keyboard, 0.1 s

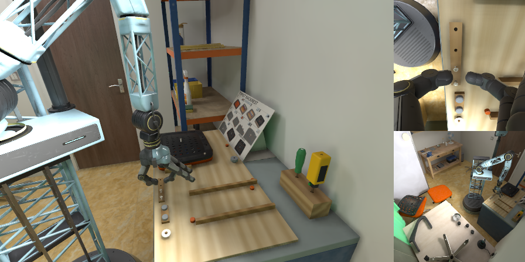R -174 525 636, 4 100 1, 99 -4 16, 20, tips 0 -23 158, 30 122 159, 0 21 160, -30 125 157. Base. Camera 588, -2 43 90, 100 5 0

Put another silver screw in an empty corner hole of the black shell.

> s1 x1
